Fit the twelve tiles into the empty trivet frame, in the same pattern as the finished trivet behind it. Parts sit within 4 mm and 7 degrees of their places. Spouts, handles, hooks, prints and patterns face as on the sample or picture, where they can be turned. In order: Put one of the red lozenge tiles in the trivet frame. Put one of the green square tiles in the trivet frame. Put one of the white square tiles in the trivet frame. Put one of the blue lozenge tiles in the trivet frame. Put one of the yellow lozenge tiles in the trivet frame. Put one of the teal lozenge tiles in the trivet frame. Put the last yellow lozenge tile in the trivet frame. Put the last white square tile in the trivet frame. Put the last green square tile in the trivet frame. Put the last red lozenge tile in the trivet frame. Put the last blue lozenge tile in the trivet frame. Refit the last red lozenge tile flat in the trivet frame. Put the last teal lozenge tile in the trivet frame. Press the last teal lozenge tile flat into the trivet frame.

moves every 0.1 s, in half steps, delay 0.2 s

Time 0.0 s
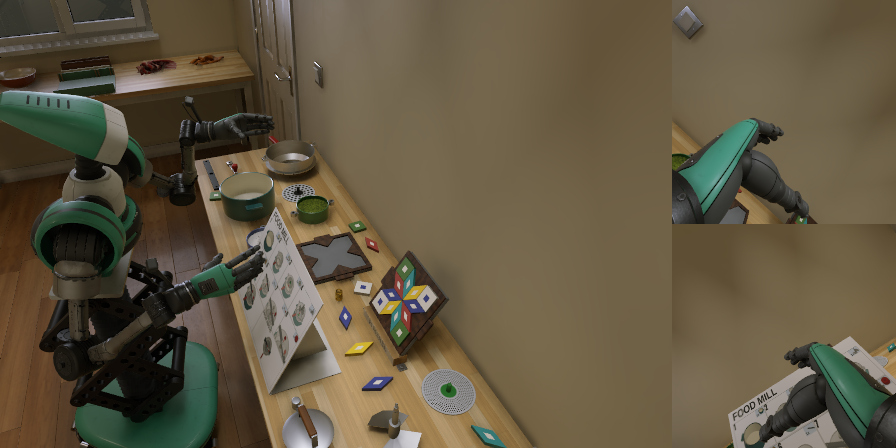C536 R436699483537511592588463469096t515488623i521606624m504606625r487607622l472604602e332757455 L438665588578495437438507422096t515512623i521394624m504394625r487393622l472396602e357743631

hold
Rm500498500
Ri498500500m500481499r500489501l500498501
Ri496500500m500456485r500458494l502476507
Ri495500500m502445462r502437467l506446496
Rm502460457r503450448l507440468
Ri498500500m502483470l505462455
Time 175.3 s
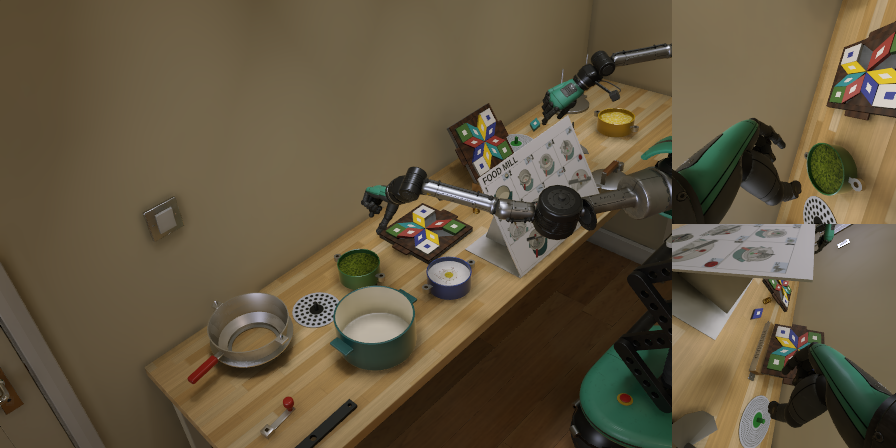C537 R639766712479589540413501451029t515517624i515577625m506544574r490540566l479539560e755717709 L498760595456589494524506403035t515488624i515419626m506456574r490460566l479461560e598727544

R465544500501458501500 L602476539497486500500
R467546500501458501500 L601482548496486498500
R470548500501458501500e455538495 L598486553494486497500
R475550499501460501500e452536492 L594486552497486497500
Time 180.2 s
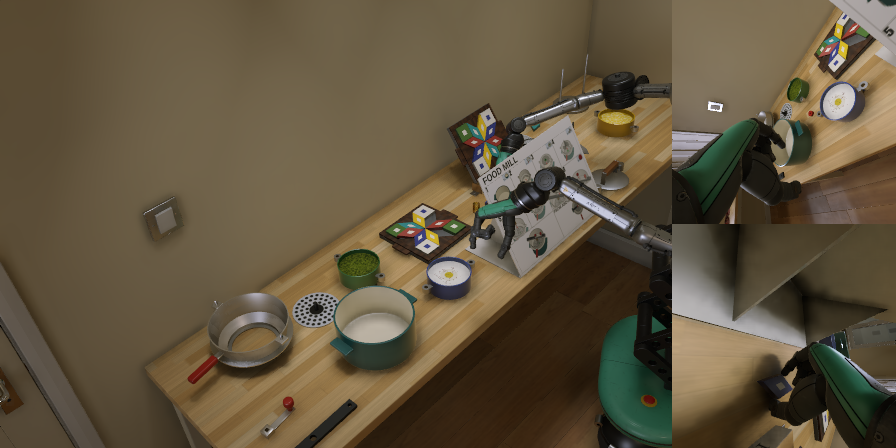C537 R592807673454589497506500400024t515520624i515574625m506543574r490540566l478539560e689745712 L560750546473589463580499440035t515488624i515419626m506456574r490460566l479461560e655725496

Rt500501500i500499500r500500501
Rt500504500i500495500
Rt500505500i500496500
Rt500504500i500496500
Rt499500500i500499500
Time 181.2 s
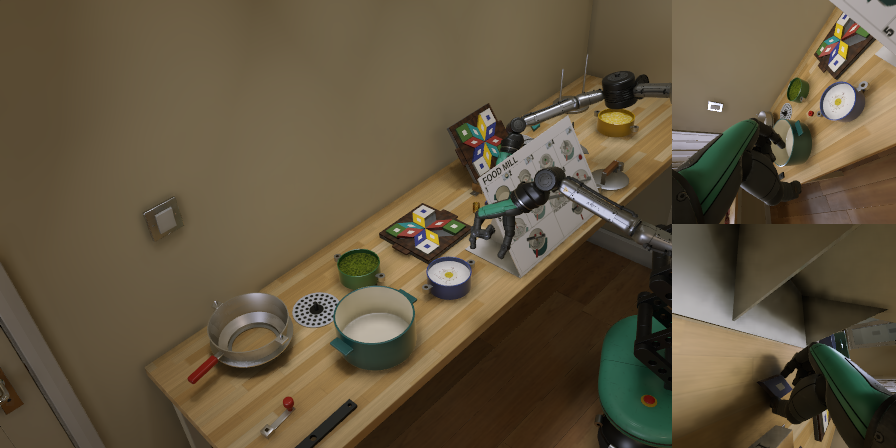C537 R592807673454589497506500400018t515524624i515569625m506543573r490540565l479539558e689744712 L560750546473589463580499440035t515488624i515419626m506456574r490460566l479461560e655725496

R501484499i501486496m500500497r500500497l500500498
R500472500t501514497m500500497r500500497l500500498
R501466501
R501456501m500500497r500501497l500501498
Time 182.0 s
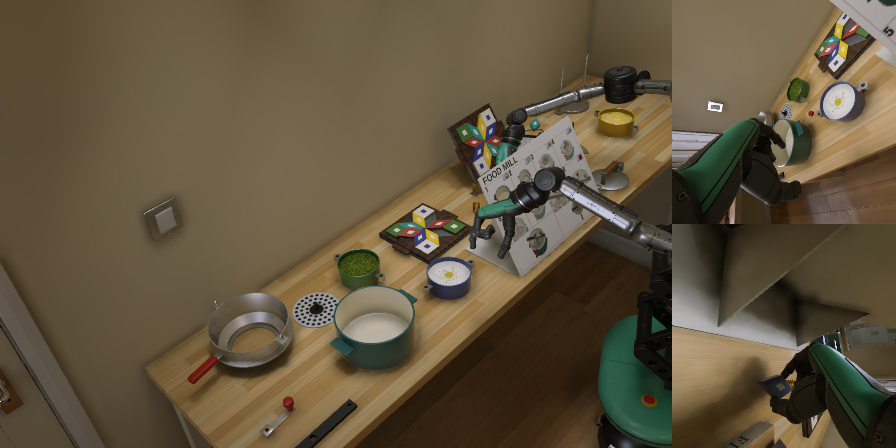C537 R592797673454589497506500400017t515524624i515569625m507544565r490541558l479541553e690740714 L560750546473589463580499440035t515488624i515419626m506456574r490460566l479461560e655725496

R513398529499502499500e515454519
R517404539499514499500e529458525
R521418546500526500500e543462531
R522428556500534500500e552464533
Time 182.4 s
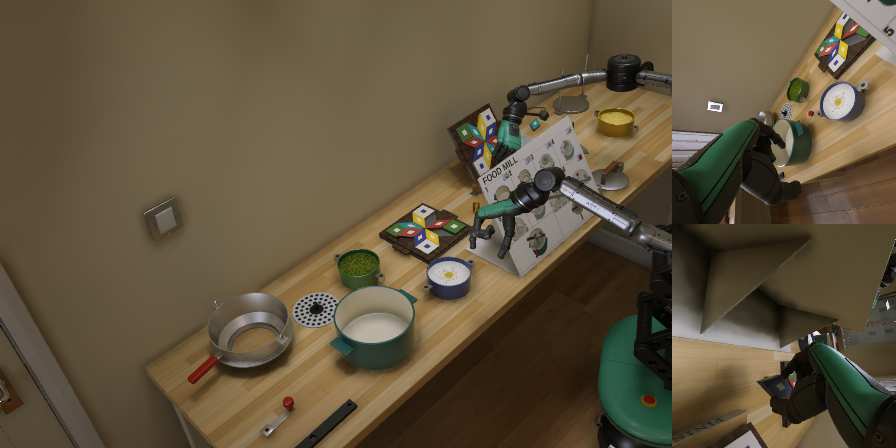C537 R593778677454589497505500400017t515524624i515569625m507544563r490542556l478541551e692732717 L560750546473589464580500440035t515488624i515419626m506456574r490460566l479461560e655725496

R524438562500538500500
R527446568499540499500
R528452569499540499500
R530458573500540500500t500515497r500501499l500501499
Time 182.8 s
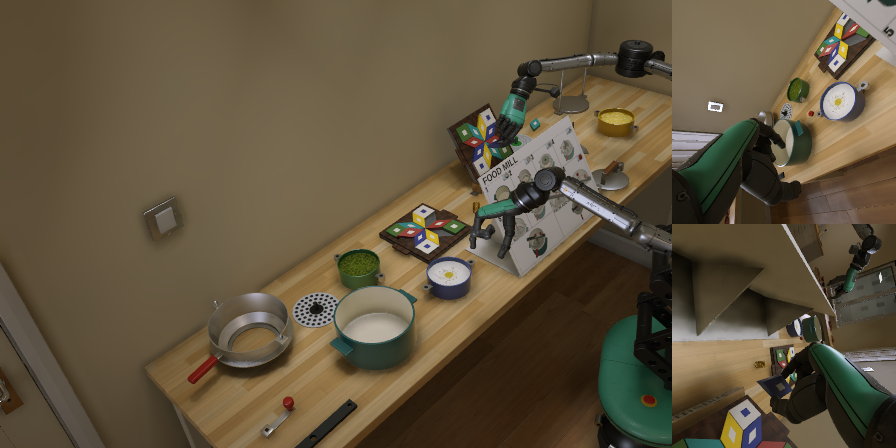C537 R598763688454589507484500401017t515524624i515568625m507545563r490542556l478541551e702724724 L560750546473589464580499440035t515488624i515419626m506456574r490460566l479461560e655725496

R530462576500538500500e556482519
R529466579500538500500e549480515
R529468579500540500500e548486513
R529474579500540500500e545486510
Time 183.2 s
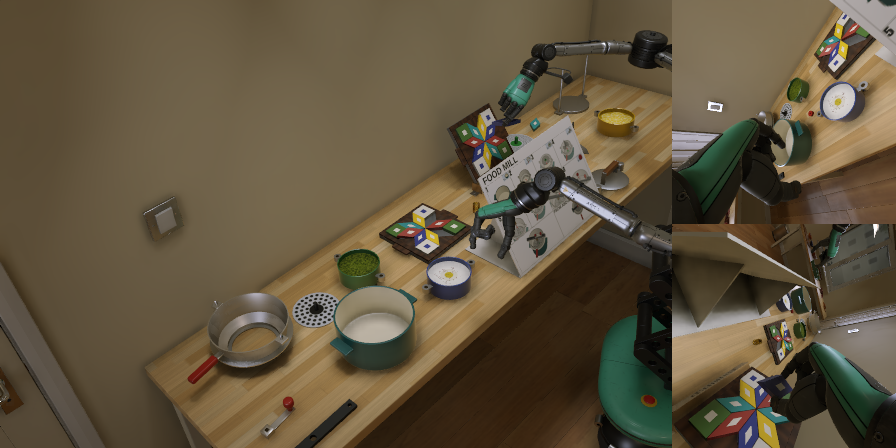C537 R604754704459589520457500410017t515525624i515569625m507545563r490542556l478542551e713720729 L560750546473589464580499440035t515488624i515419626m506456574r490460566l479461560e655725496

R531480580500540500500
R529474582500538500500
R531484583501540499500
R529484585500540500500
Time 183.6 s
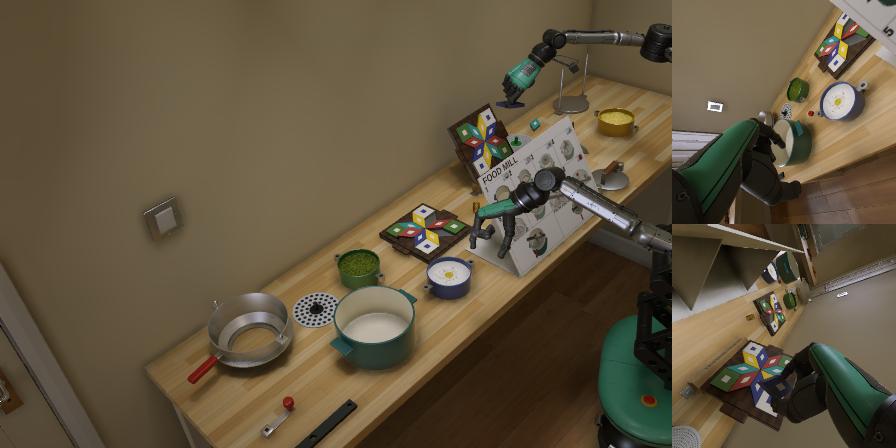C537 R610748721465589530433499426017t515525625i515569625m507545563r490543555l478542550e723718731 L560750546473589464580500440035t515488624i515419626m506456574r490460566l479461560e656724496

R528490583500540500500
R531492583500538500500
R529494582501538499500
R525496575501534499500
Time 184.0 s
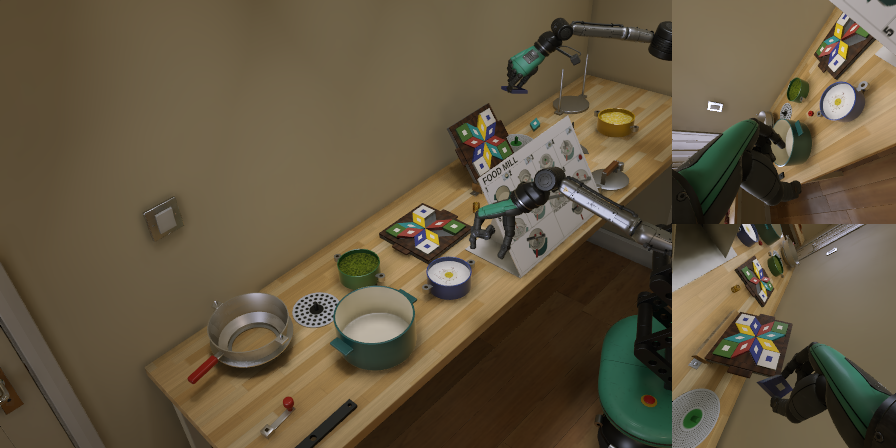C537 R616746738475589538415499447017t515525625i515569625m507545563r490543555l478542550e729718732 L560750546473589464580499440035t515488624i515419626m506456574r490460566l479461560e656724496

R520500563500530500500
R517500547500524500500
R513500534500516500500e507494502
R508498517503508500500
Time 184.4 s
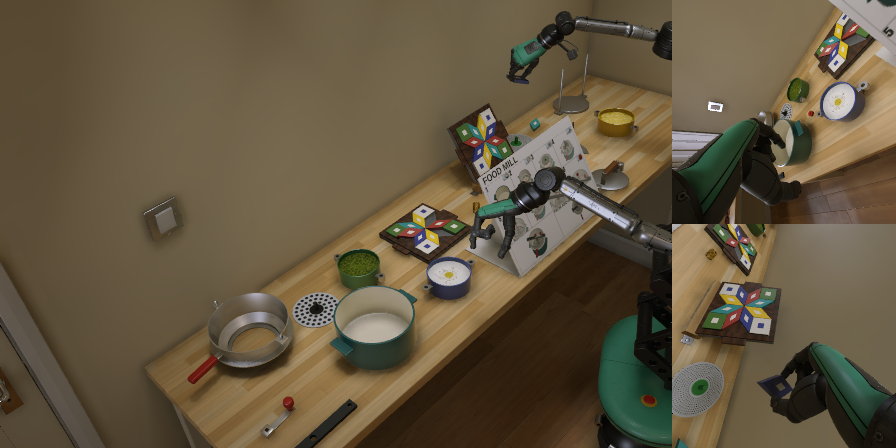C537 R622745754486589543405500469017t515525625i515569625m507545563r490543555l478542550e732718732 L560750546473589464580499440035t515488624i515419626m506456574r490460566l479461560e656724496

hold
hold
R500500500500500500500
hold
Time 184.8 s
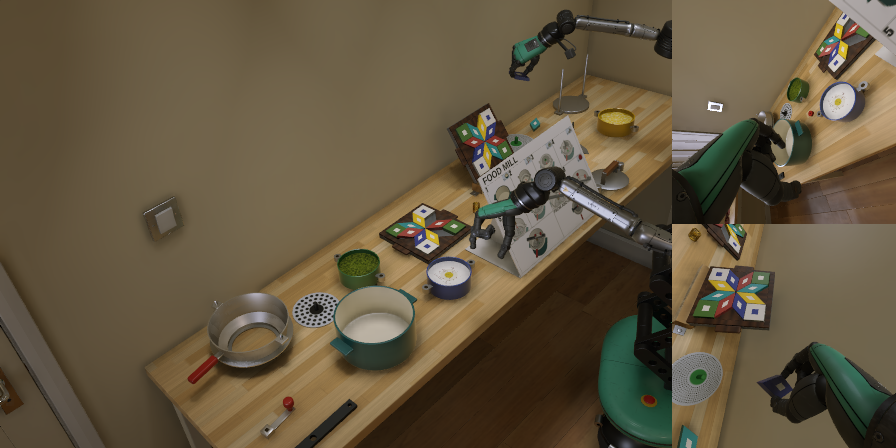C537 R624745759489589545403500477017t515525625i515569625m507545563r490543555l478542550e733717732 L560750546473589463580499440035t515488624i515419626m506456574r490460566l479461560e656724496

B501502500
B502506498
B503512497
B504517495
R497496494 B506522495
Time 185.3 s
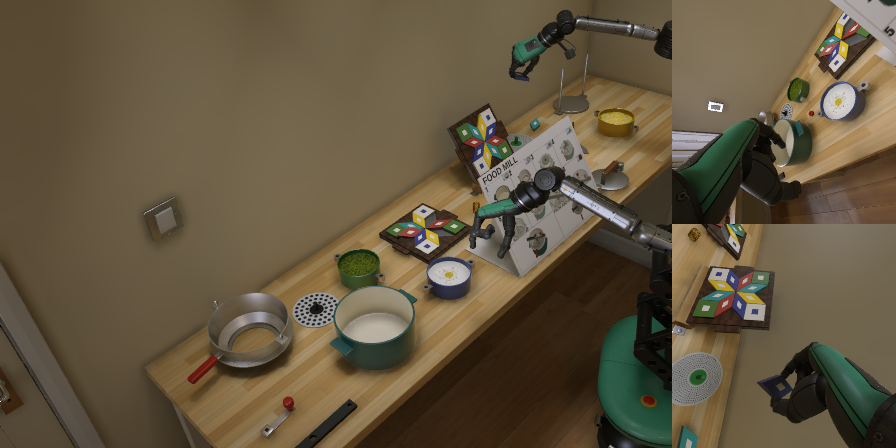C537 R623745758489589545403500477017t515525625i515569625m507545563r490543555l478542550e733717731 L560750546473589463580499440035t515488624i515419626m506456574r490460566l479461560e655724495

B507526493
B508530492
B509534490
B511539489
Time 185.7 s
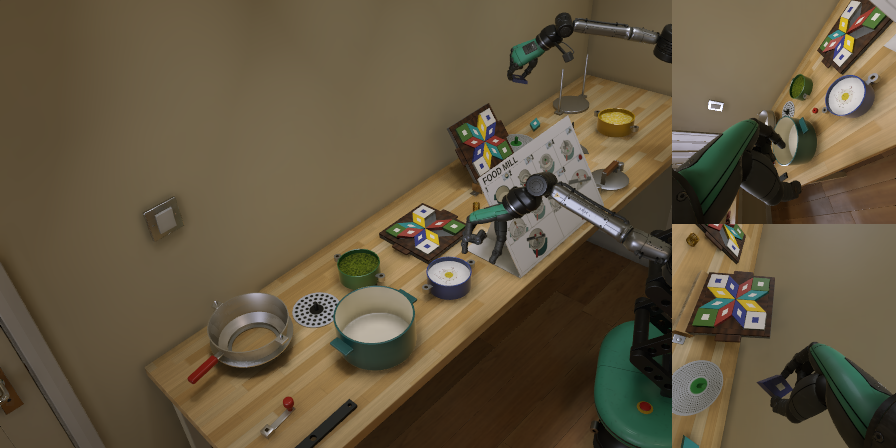C537 R620745753490589545402500478017t515525625i515569625m507545563r490543555l478542550e729717724 L553750541472589464579499439035t515488624i515419626m506456574r490460566l479461560e648724489

B512543488
B513547488
B514551487
B515555485
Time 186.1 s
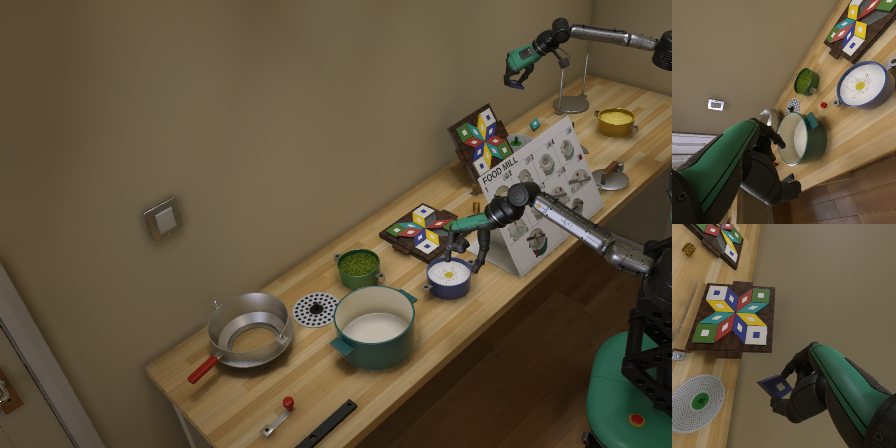C537 R616745743491589545402500481017t515525625i515569625m507545563r490543555l478542550e723717712 L542750534471589465577499436035t515488624i515419626m506456574r490460566l479461560e635724479

B516558484
B517561483
B518564483
B519566482
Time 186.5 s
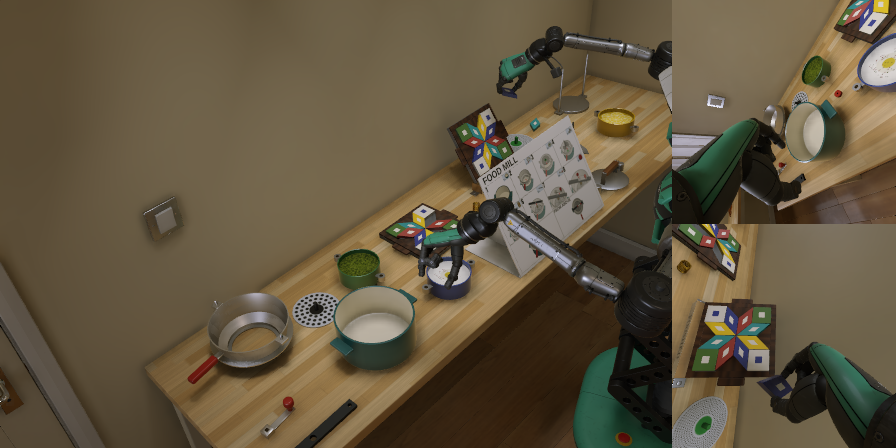C537 R607745730493589545401500486017t515525625i515569625m507545563r490543555l478542550e714717694 L525750523470589466574499433035t515488624i515419626m506456574r490460566l479461560e616724465

B520568482
B520571481
B520573480
B521574479
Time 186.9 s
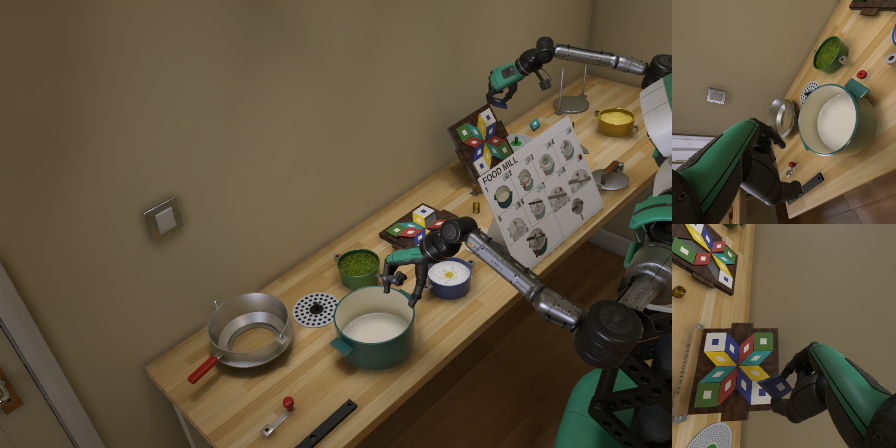C537 R596745713495589546400500491017t515525625i515569625m507545563r490543555l478542550e701717672 L504750511468589468571499429035t515488624i515419626m506456574r490460566l479461560e592724449

B522575479
B522576480
B522577480
B522577479
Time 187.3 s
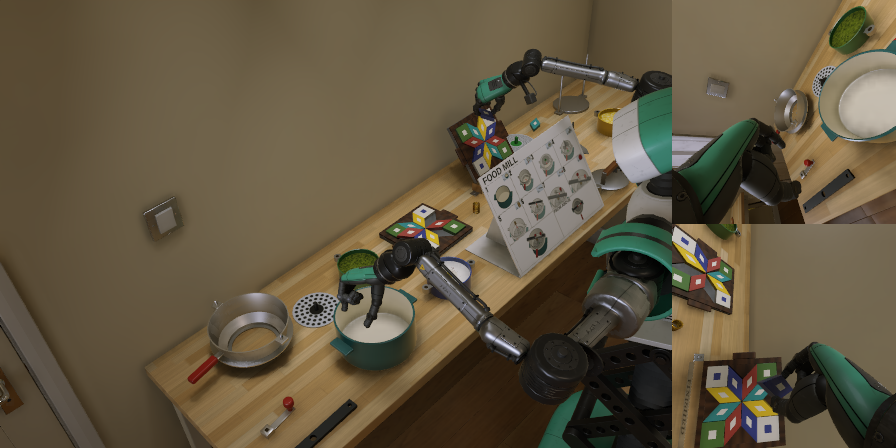C537 R584745696498589546400500496017t515525625i515569625m507545563r490543555l478542550e686717649 L480750500466589470567500425035t515488624i515419626m506456574r490460566l479461560e564724432

B522577479
B521576479
B521576479
B521575479
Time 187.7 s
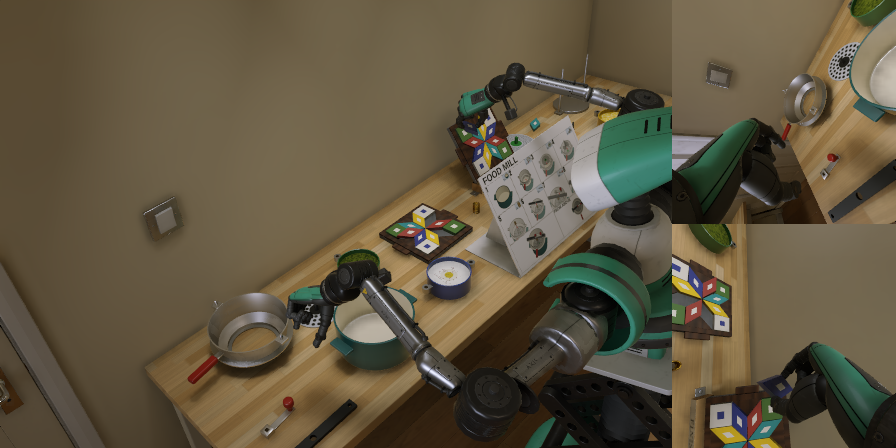C537 R569745679501589546400500502017t515525625i515569625m507545563r490543555l478542550e668717625 L453750489465589472562499422035t515488624i515419626m506456574r490460566l479461560e533724417

B521574480
B521572481
B520570481
B519567482
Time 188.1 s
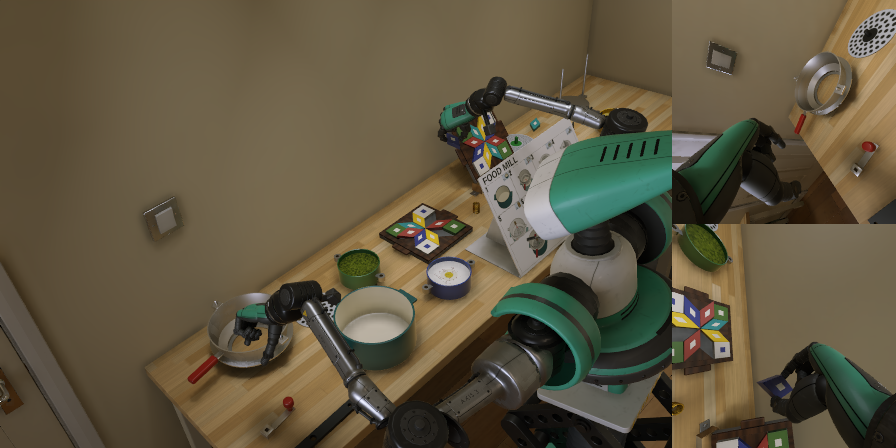C537 R554745662504589546400500508017t515525625i515569625m507545563r490543555l478542550e650717604 L428750480463589474557499418035t515488624i515419626m506456574r490460566l479461560e503724403

B518565482
B518563483
B517560483
B516557485
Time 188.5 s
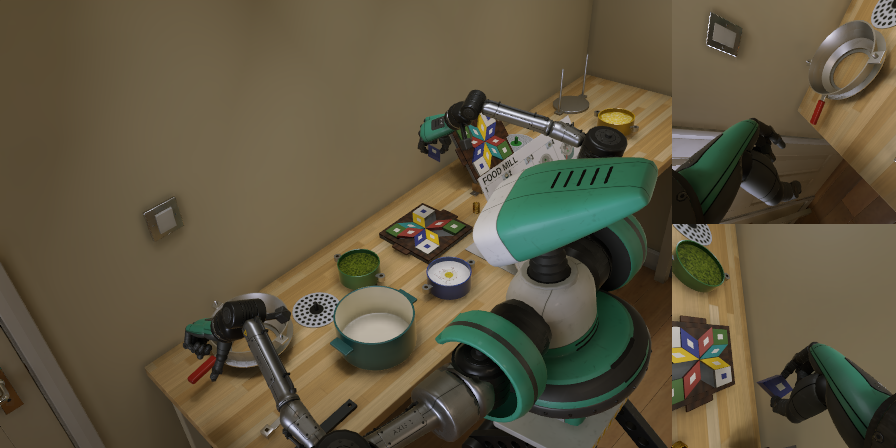C537 R539745649506589546401500513017t515525625i515569625m507545563r490543555l478542550e632717585 L403750473462589476553499415035t515488624i515419626m506456574r490460566l479461560e475724392

B515553486
B514550487
B512546487
B511542488
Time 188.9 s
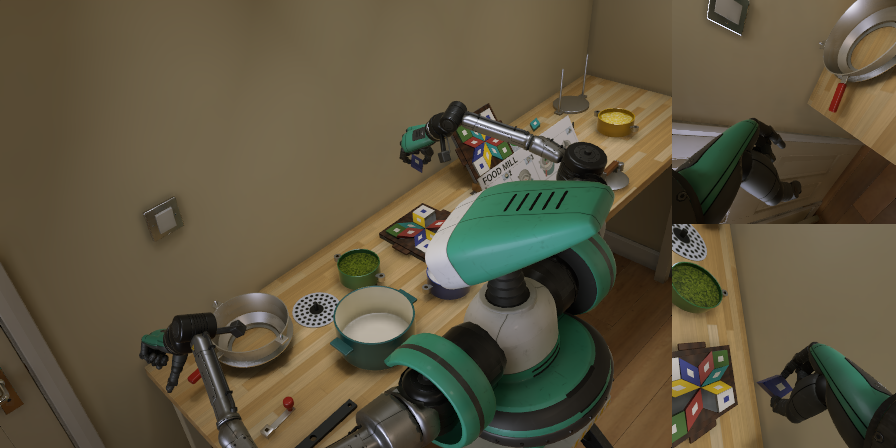C537 R526745638508589545402500518017t515525625i515569625m507545563r490543555l478542550e616717570 L383750468461589477549499413035t515488624i515419626m506456574r490460566l479461560e450724384

B510537490
B509533491
B508529492
B507524493
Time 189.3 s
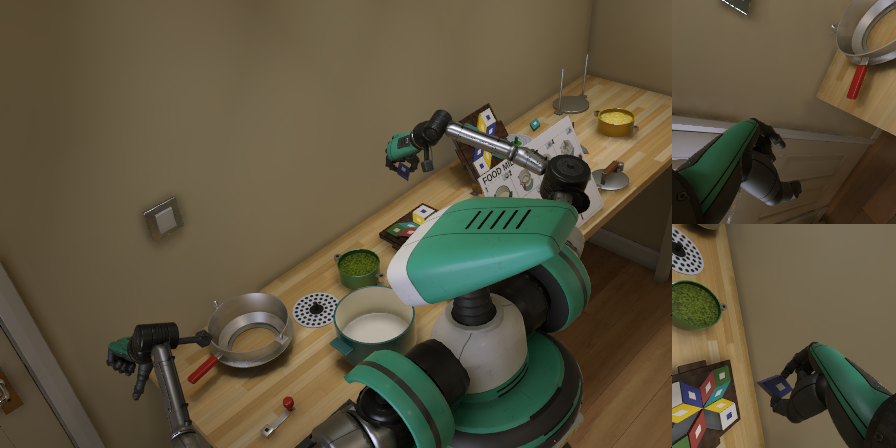C537 R517745630510589545402500521017t515525625i515569625m507545563r490543555l478542550e604717559 L367750465460589479546499411035t515488624i515419626m506456574r490460566l479461560e432724379

B505519495
B504514497
B503510498
hold
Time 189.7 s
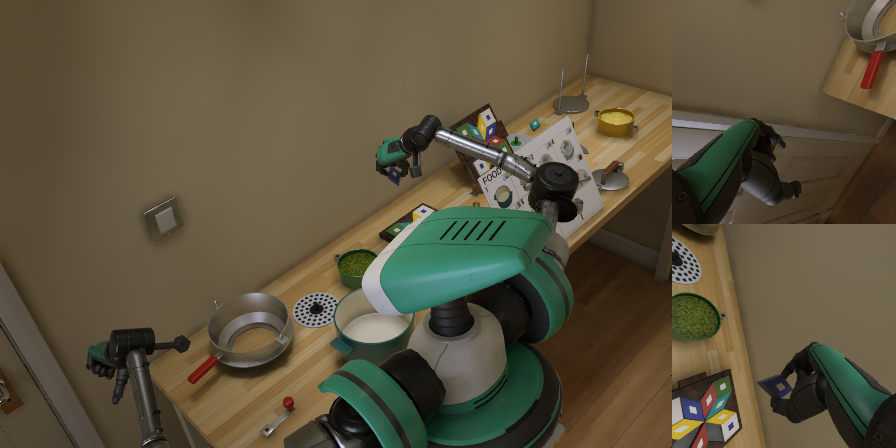C537 R510745625511589545403500523017t515525625i515569625m507545563r490543555l478542550e597717553 L358750464460589480544499410035t515488624i515419626m506456574r490460566l479461560e422724377

hold
hold
hold
hold
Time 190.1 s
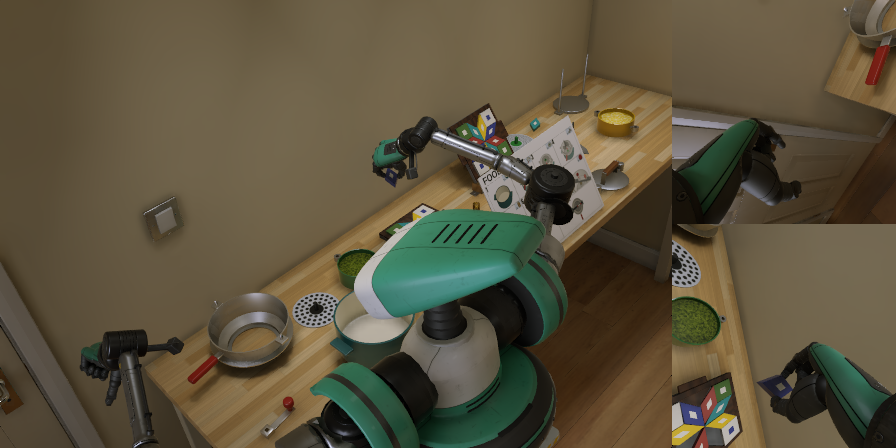C537 R509745624511589545403500523017t515525625i515569625m507545563r490543555l478542550e595717552 L356750463460589480544499410035t515488624i515419626m506456574r490460566l479461560e419724376

hold
R507502507500504500500
R519508518500506500500
R533518530500510500500
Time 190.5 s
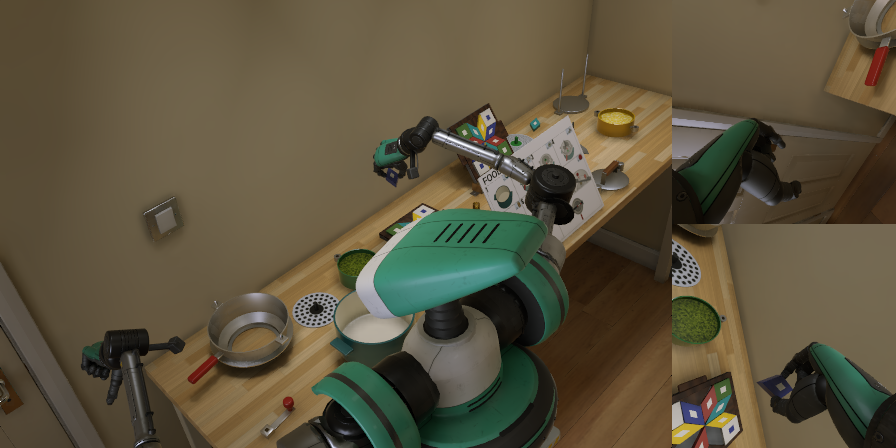C537 R509745625511589545403500523017t515525625i515569625m507545563r490543555l478542550e595717552 L356750464459589480544499410035t515488624i515419626m506456574r490460566l479461560e419724376

R541530536500516500500
R549546544500522500500
R555560550500524500500
R556574552500526500500
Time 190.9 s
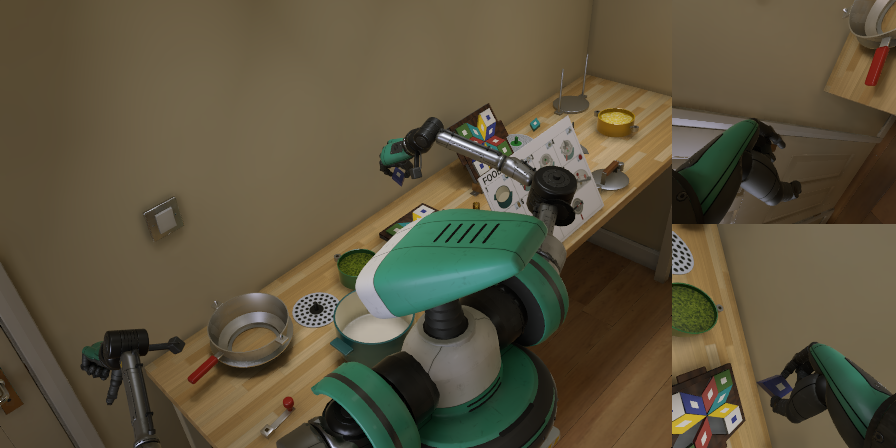C537 R515749630514589544405500530017t515525625i515569625m507545563r490543555l478542550e596719551 L356750464459589480544499410035t515488624i515419626m506456574r490460566l479461560e419724376

R553582549501526499500
R548588546501528499500
R542594540500528500500e490512504
R533598532500528500500
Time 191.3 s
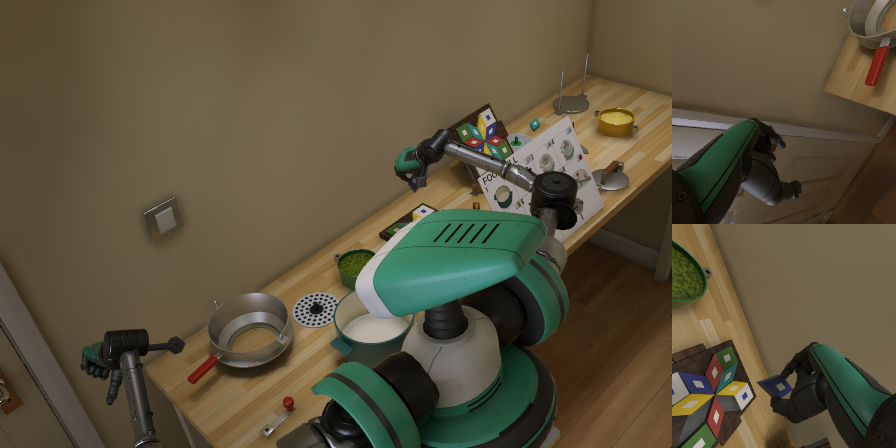C537 R526763640522589540412500547017t515525625i515569625m507545563r490543555l478542550e597722551 L356750464459589480544499410035t515488624i515419626m506456574r490460566l479461560e419724376

R526598525501526499500
R518596516501524499500
R511582512500520500500
R503564506500516500500
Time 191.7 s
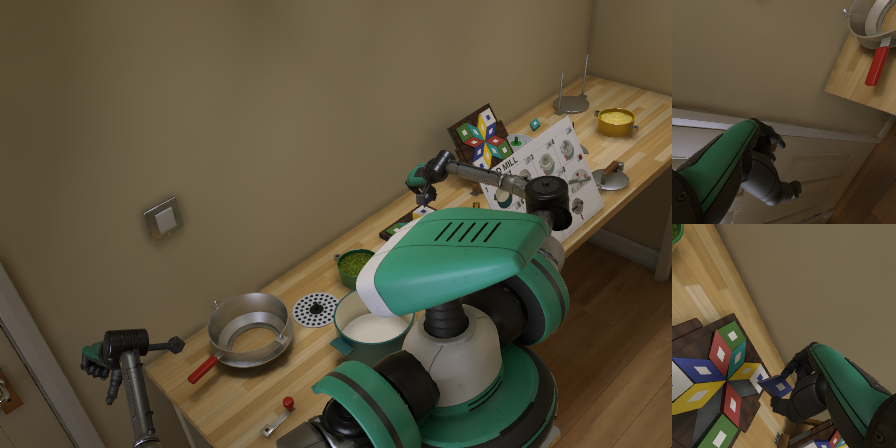C537 R534783647530589535423501563017t515525625i515569625m507545563r490543555l478542550e594726553 L356750464459589480544499410035t515488624i515419626m506456574r490460566l479461560e419724376

R501546501501512499500
R500524500
R500506500501502501500
hold
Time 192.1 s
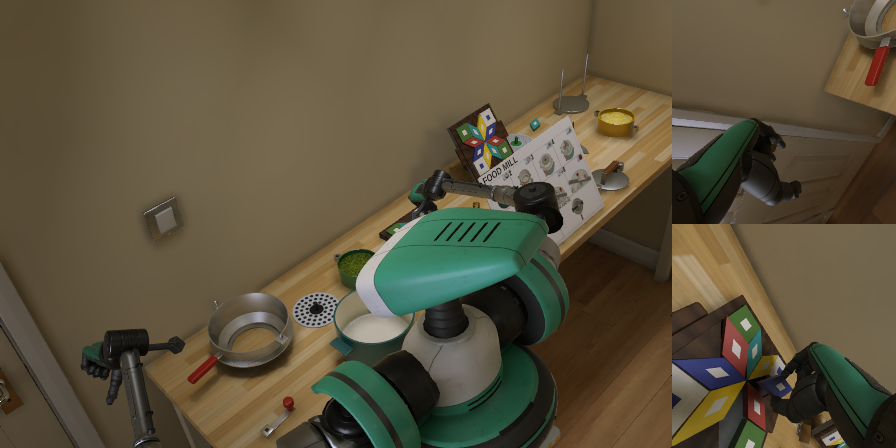C537 R536797648534589531431501572017t515525625i515569625m507545563r490543555l478542550e589730554 L356750464459589480544499410035t515488624i515419626m506456574r490460566l479461560e419724376

hold
R501506501497502500500
R503512503
R501512504t500516495i502487497r500501500
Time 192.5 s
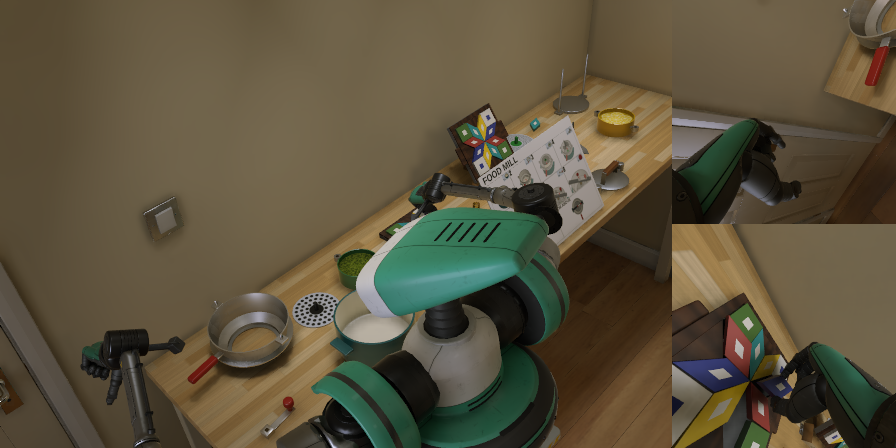C537 R536798648534589531432500573017t515525625i515569625m507545563r490543555l478542550e589730554 L356750464459589480544499410035t515488624i515419626m506456574r490460566l479461560e419724376

R503508503
R500506500
Rt501511498i501490498
R500502500t501503500i501496500
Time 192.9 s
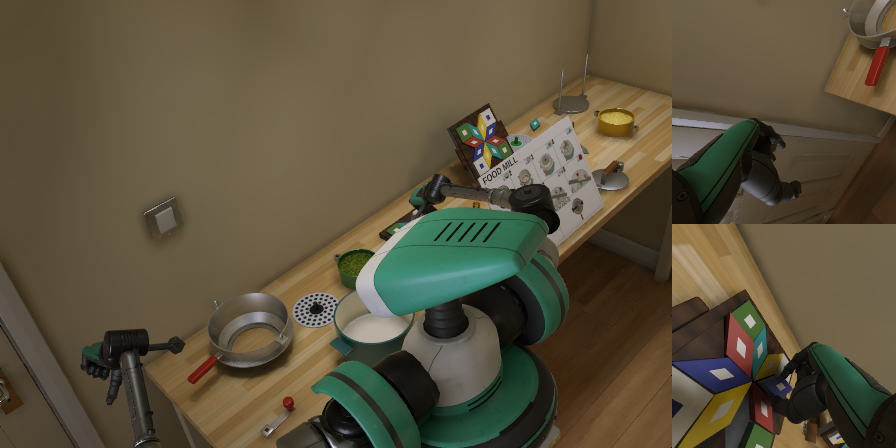C537 R536801649534589530432501574017t514525624i515569625m507545563r490543555l478542550e587731555 L356750464460589480544499410035t515488624i515419626m506456574r490460566l479461560e419724376

Rt500499500i500500499
Rt500499500i500501500
Rt500498500i500502500
Rt500498500i500502500
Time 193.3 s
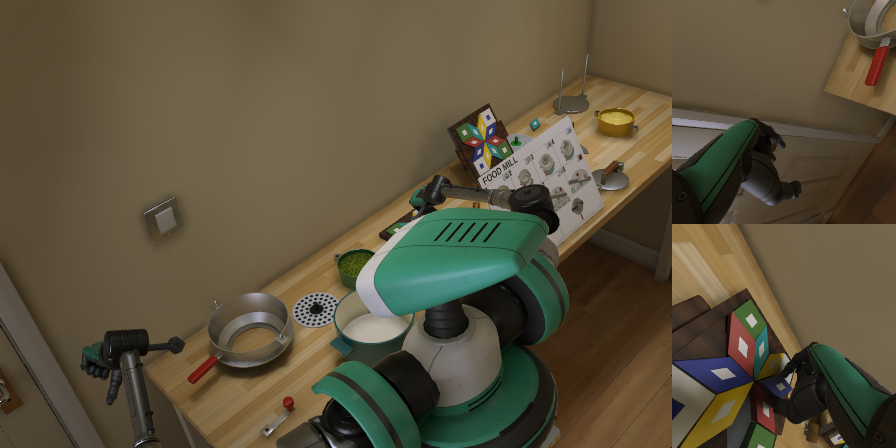C537 R536801649534589530432501574019t514524624i515570626m507545563r490543556l478542550e587731555 L356750464459589480544499410035t515488624i515419626m506456574r490460566l479461560e419724376

Rt500497500i500504500
hold
Rt501498500i500501500m500499504r500498503l500498503
hold
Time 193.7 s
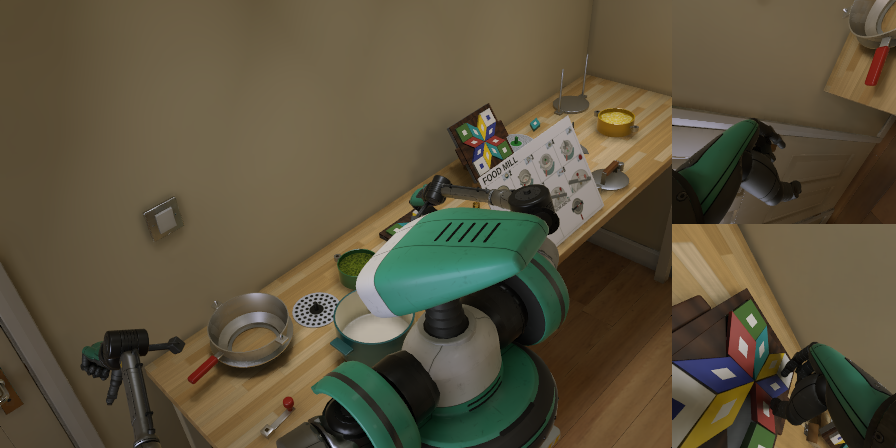C537 R536801649534589530432501574022t514521624i515573625m507545563r490543556l478542550e587731555 L356750464459589480544499410035t515488624i515419626m506456574r490460566l479461560e419724376

R500498500l501499502
R500490500r500500501l501500501
R499482499m500500502r500500502l501500501
R500472497m500500504r500500503l501499502
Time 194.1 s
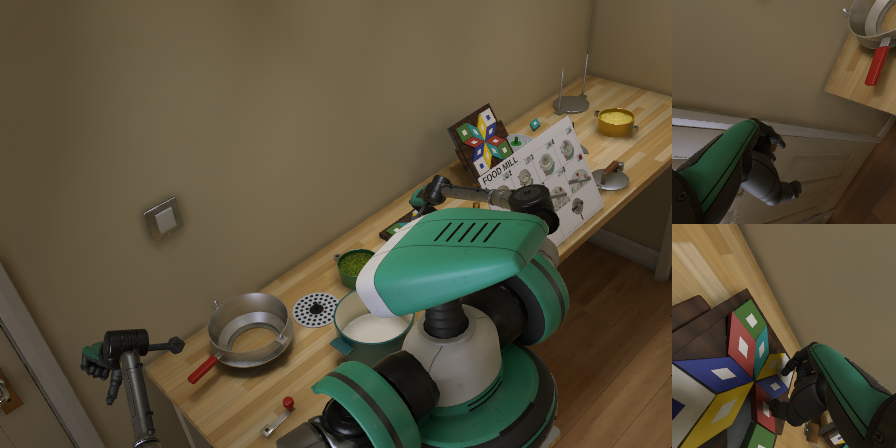C537 R536801649534589530432501574024t514520624i515574625m507544567r490541558l478540553e587731555 L356750464459589480544499410035t515488624i515419626m506456574r490460566l479461560e419724376

R497468497t500503500i500497500m500500507r500499507l500499506
R480474494t500508500i500491500e497486503
R460486486t501512500i501488500e484488506
R436494478t501508500i501492500
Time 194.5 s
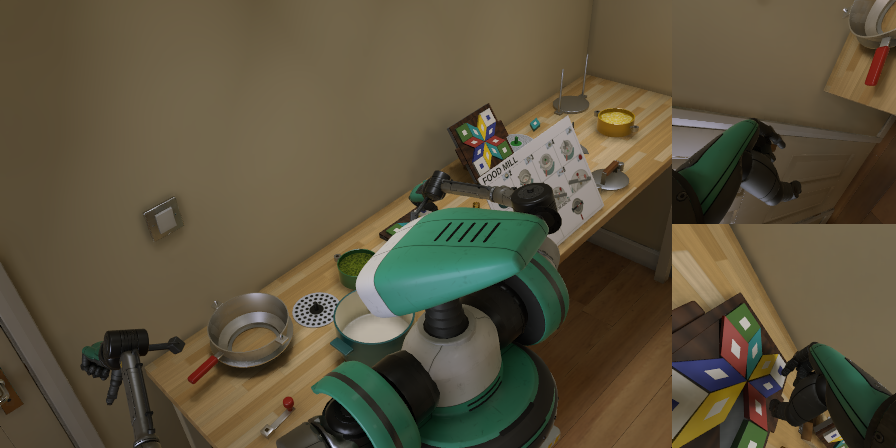C537 R536797649534589530432501574023t514520624i515573625m507543571r490541562l479539556e588730554 L356750464459589480544499410035t515488624i515419626m506456574r490460566l479461560e419724376

R422496474t501504499i501495499r500500499l501500500
R418502470t500499500i500498500r500499500
R425504472t500502500i500498500r500500501
R440508476r500500501
